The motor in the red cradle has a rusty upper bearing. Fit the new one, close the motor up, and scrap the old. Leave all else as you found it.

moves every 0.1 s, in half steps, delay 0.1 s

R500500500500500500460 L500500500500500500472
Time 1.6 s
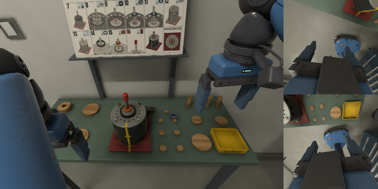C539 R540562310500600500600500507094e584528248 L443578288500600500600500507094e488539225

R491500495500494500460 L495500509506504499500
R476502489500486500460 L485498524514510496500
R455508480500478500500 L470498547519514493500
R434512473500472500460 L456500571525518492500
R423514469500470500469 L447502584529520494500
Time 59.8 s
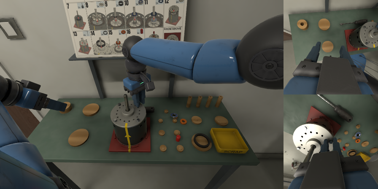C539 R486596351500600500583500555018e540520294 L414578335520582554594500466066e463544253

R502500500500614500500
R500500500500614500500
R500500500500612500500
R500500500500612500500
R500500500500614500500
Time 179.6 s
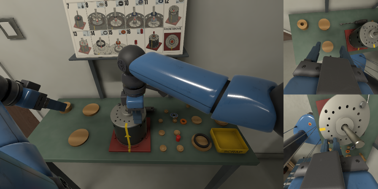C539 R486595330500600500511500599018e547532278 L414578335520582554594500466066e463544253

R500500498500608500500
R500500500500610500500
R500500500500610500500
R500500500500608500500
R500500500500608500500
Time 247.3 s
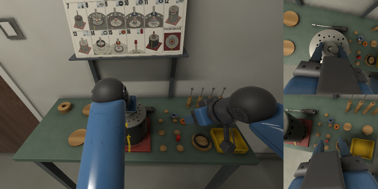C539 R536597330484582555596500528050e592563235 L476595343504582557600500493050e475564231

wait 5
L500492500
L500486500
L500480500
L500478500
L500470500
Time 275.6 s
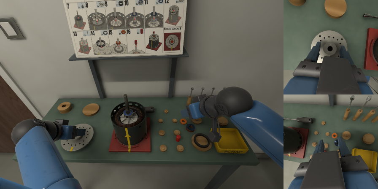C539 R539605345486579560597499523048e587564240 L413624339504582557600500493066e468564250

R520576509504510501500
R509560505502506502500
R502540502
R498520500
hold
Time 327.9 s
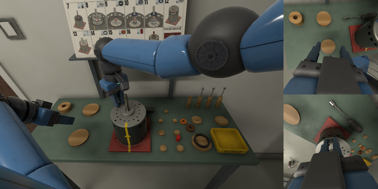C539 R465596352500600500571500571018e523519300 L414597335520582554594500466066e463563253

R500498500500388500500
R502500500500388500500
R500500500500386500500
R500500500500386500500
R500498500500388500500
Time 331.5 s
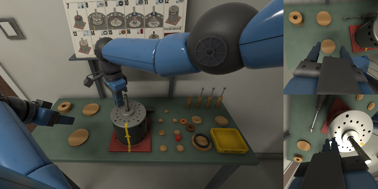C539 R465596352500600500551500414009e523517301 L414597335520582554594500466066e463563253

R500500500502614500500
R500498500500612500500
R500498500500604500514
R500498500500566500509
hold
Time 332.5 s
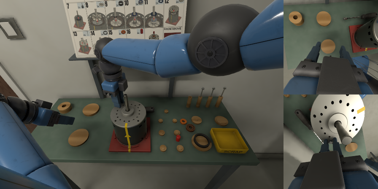C539 R465596352500600500465500406018e523518301 L414597335520582554594500466066e463563253

R500498500500388500500
R500500500500386500500
R500500500500386500500
R500498500500386500500
R502498500500388500500
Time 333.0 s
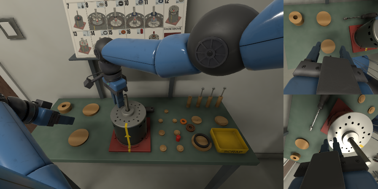C539 R465596352500600500574500433018e523518301 L414597335520582554594500466066e463563253

R502500500500388500500
R500500500500386500500
R500498500500386500500
R500500500500388500500
R500500500500388498500
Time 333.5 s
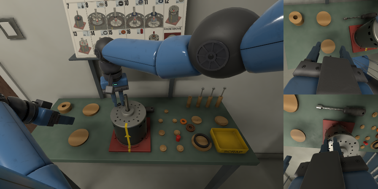C539 R465596352500600500594500534018e523519300 L414597335520582554594500466066e463563253

R500498500500386498500
R500498498500386500500
R502500498500386500500
R502500500500386500500
R500500500500388500500
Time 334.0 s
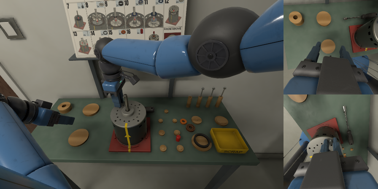C539 R465596352500600500512500599018e523519300 L414597335520582554594500466066e463563253

R500500500500388500500
R500498500500386500500
R500498500500386500500
R500500500500388500500
R500500500500388500500
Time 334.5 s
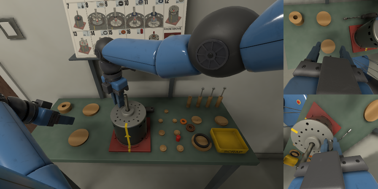C539 R465596352500600500418500557018e523518301 L414597335520582554594500466066e463563253

R500500500500394500482
R500498500500434500500
R500498500500478500500
hold
hold
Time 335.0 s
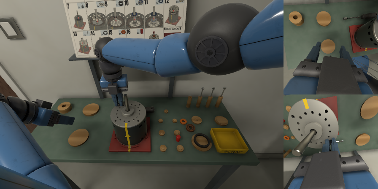C539 R465596352500600500400500499009e523518301 L414597335520582554594500466066e463563253

hold
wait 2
R500500498500548500500
R500500498500596500500
R500500498500612500500
R500500500500614500500
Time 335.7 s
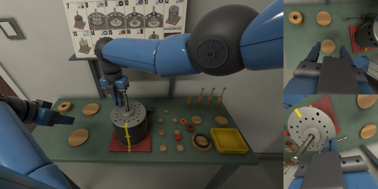C539 R465596352500600500406500535009e523518301 L414597335520582554594500466066e463563253

R500500500500614500500
R500500500500612500500
R500500500500612500500
R500500500500614500500
R500500500500614500500
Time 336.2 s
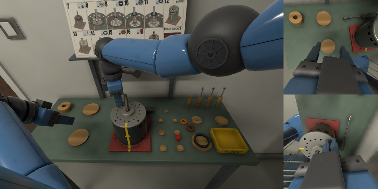C539 R465596352500600500476500597009e523518301 L414597335520582554594500466066e463563253

R500500500500614500500
R500500500500612500500
R500500500500612500500
R500500500500614500500
R500500500500614500500
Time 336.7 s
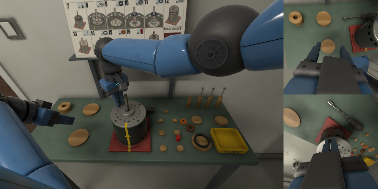C539 R465596352500600500575500566009e523518301 L414597335520582554594500466066e463563253

R500500500500614500500
R500500500500614500500
R500500500500612500500
R500500500500612500500
R500500500500614500500
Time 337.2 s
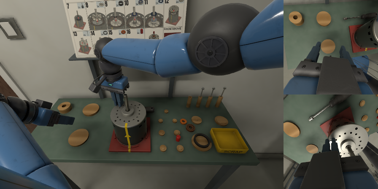C539 R465596352500600500589500453009e523518301 L414597335520582554594500466066e463563253

R500500500500614500500
R500500500500614500500
R500500500500612500500
R500500500500614500500
R500500500500606500514
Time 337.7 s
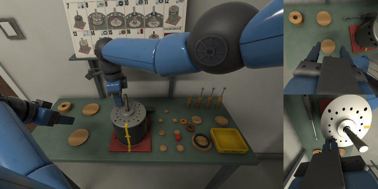C539 R465596352500600500510500401009e523517301 L414597335520582554594500466066e463563253

R500500500500564500509
R500500500500522500500
hold
R502500498500492500500
R502500498500450500500
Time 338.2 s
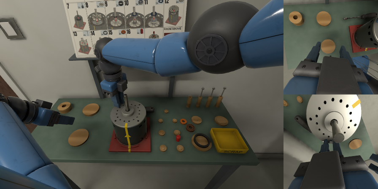C539 R465596352500600500450500413018e523517301 L414597335520582554594500466066e463563253

R500500500500408500500
R498498500500390500500
R500498500500386500500
R502500500500386500500
R502500500500388500500
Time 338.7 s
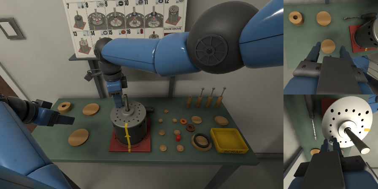C539 R465596352500600500529500404018e523517301 L414597335520582554594500466066e463563253

R500500500500388500500
R500498500500388500500
R500498498500386500500
R500500498500386500500
R500500500500388500500
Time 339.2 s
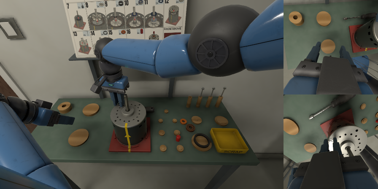C539 R465596352500600500595500470018e523518301 L414597335520582554594500466066e463563253

R500500500500388500500
R500498500500386500500
R500498500500386500500
R502500500500386498500
R502500500500386498500
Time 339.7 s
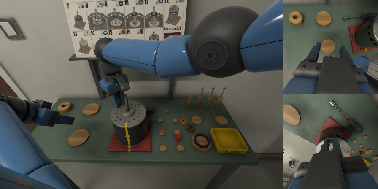C539 R465596352500600500562500578018e523518301 L414597335520582554594500466066e463563253

R500498500500388500500
R500500500500388500500
R500500500500386500500
R500498500500386500500
R502500498500388500500
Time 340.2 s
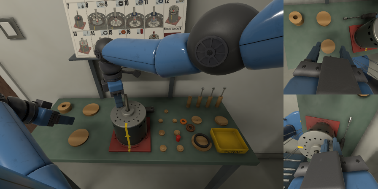C539 R465596352500600500470500595018e523517301 L414597335520582554594500466066e463563253

R500500498500388500500
R500498500500386500500
R500498500500394500482
R500500500500436500500
R500500500500478500500
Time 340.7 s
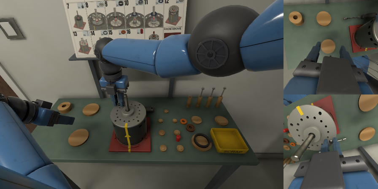C539 R465596352500600500400500509018e523518301 L414597335520582554594500466066e463563253

hold
hold
hold
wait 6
R502500500500548500500
R502500500500594500500
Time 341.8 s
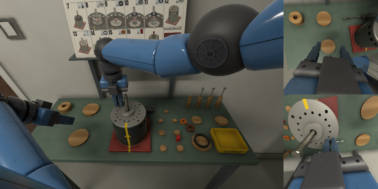C539 R465596352500600500400500499009e523518301 L414597335520582554594500466066e463563253

R502500500500608500500
R502500500500608500500
R502500500500608500500
R502500500500610500500
R502500500500610500500
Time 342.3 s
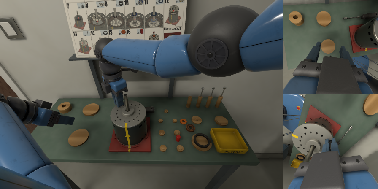C539 R465596352500600500443500582009e523518301 L414597335520582554594500466066e463563253

R502500498500610500500
R502500498500608500500
R502500498500608500500
R502500498500610500500
R502500498498610500500
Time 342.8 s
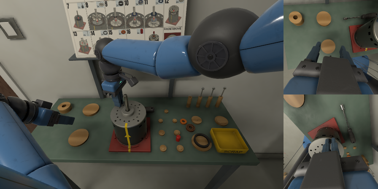C539 R465596352500600501544500590009e523519300 L414597335520582554594500466066e463563253

R502500498498608500500
R502500498500602500500
R502500498500564500500
R502500498500524500500
hold
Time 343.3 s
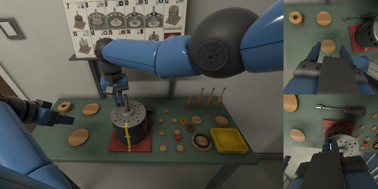C539 R465596352500600500597500525009e523519300 L414597335520582554594500466066e463563253

hold
R502500498498500500514
R502500498498500500513
hold
hold
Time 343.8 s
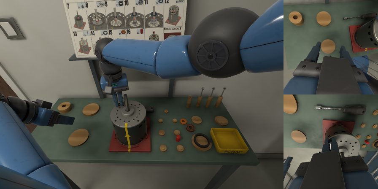C539 R465596352500600500598500521009e523519301 L414597335520582554594500466066e463563253

hold
hold
hold
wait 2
R500480500
R504462501
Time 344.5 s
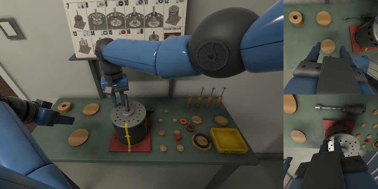C539 R465596352500600500598500520022e523519301 L414597335520582554594500466066e463563253

R524458499502502500500
R546460498502504500500
R572468496500504500500
R592476497500504502500
R601486498502506502500
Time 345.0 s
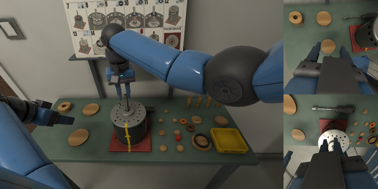C539 R474586352499600501598501518022e533533296 L414597335520582554594500466066e463563253

R603492498502506502500
R601498498502504502500
R601500500504504501500
R601502502506504501500
R602502506506504501500
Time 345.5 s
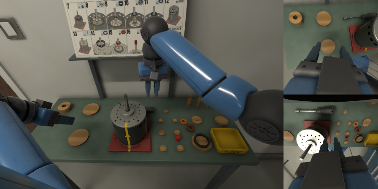C539 R500584352496600504599503514022e551549289 L414597335520582554594500466066e463563253

R600504508505506503500
R601504512507506503500
R599506516506506501500
R596506523506506501500
R595506531508506501500
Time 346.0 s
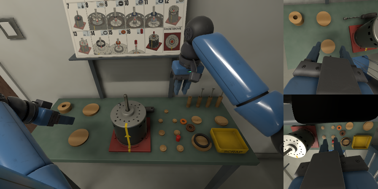C539 R530584354493599511599506509022e566557282 L414597335520582554594500466066e463563253

R594506537508506501500
R587506546506508499500
R581508557502508498500
R570512569497508496500
R557516575493508495500
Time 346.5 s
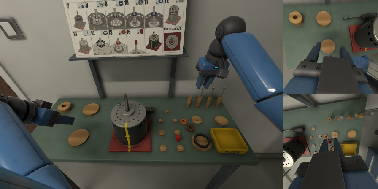C539 R555586366494598516600506503022e575557284 L414597335520582554594500466066e463563253

R538528565485506492500
R521538548479506493500
R510540525483504494500
R503534508489502495500
R500520500
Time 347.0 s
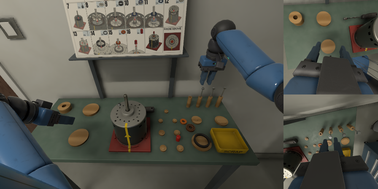C539 R565595381499600502600501497022e576547301 L414597335520582554594500466066e463563253

R498504498498500500500
hold
hold
R500500500
hold
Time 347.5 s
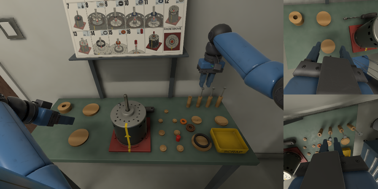C539 R565598381500600500600500496022e576546303 L414597335520582554594500466066e463563253

hold
R500508500
R500516500
R500518500
R500516500
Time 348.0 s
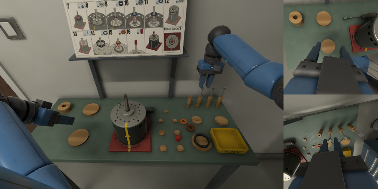C539 R565600381500600500600500496022e576546302 L414597335520582554594500466066e463563253

R500508500
hold
hold
R500500500502500500478
hold
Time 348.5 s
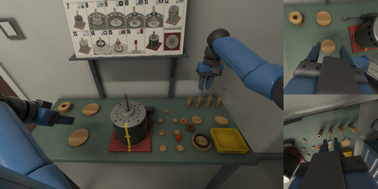C539 R565602381500600500600500496022e576546302 L414597335520582554594500466066e463563253

hold
hold
hold
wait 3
R500478500
R500454500
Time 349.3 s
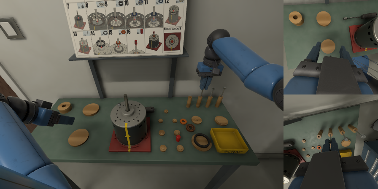C539 R565602381500600500600500496009e576547302 L414597335520582554594500466066e463563253

R500436498
R500426498
R500432500
R500448500
R500472500
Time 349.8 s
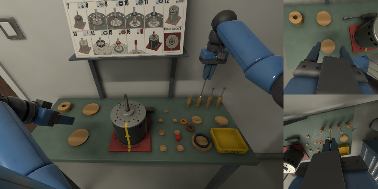C539 R565585381500600501600500496009e575545304 L414597335520582554594500466066e463563253

hold
hold
hold
hold
R500496500 L500496498
R500484500e500484500 L500484500e502484500
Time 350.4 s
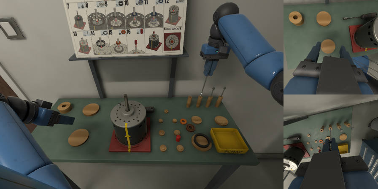C539 R565582381500600500600500496009e575544305 L414597335520582554594500466066e463563253

R500468500e500466500 L500468500e502466500
R500454498e500456500 L500454500e500458500
R500448498e500456502 L500448498e500458500
R500450498e500456502 L500450498e500458500
R500456500e500458502 L500458500e500458500
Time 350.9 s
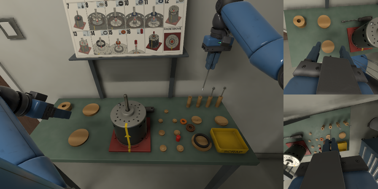C539 R565572381500600500600500496009e575536305 L414587335520582554594500466066e462555253

R500460500e500458502 L500460500500500500500e500460500
R500460500e500460500 L500460500e502460500
R502464498e500460500 L500464500e502460498
R502474498e502464498 L500474500e502462498
hold
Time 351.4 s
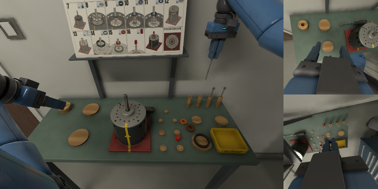C539 R565561381500600500600500496009e575524305 L414576335520582554594500466066e462543253

R500498500
hold
hold
L500498500
R497498496500498500500
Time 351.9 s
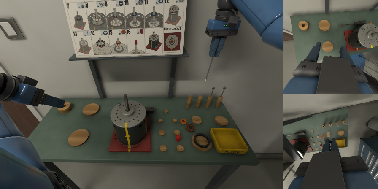C539 R565560381500600500600500496009e575522305 L414574335520582554594500466066e463541253

R486500484506490501500
R469506470510480503500
R451510452510472503500
R433508441510468503500
R423506438508468501500
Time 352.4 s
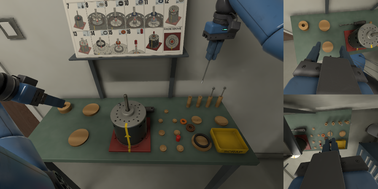C539 R559561375498600507599501510009e574528297 L414574335520582554594500466066e463541253

R417504443506468501500
R414500448504468501500
R414496450502470502500
R413494454502472502500
R413494454502474502500
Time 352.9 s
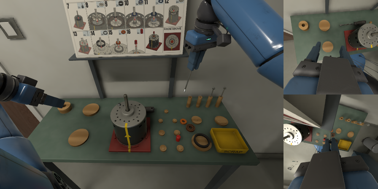C539 R535561359495599512592500540009e567533284 L414574335520582554594500466066e463541253

R412492452502476500500
R412490452500478500500
R412490452500478500500
R412494450498480498500
R414496448495480497500
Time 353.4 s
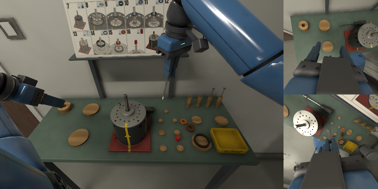C539 R511559346492599512580499560009e559533280 L414574335520582554594500466066e463541253

R418498447495480497500
R424506448493482493500
R433514453491482491500
R457522468491486491500
R479524483493492493500
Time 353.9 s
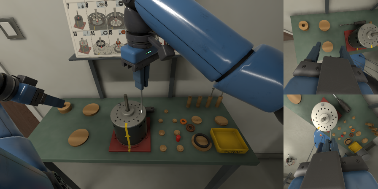C539 R489561332497600505567498574009e547529279 L414574335520582554594500466066e463541253

R493514493
hold
hold
hold
hold
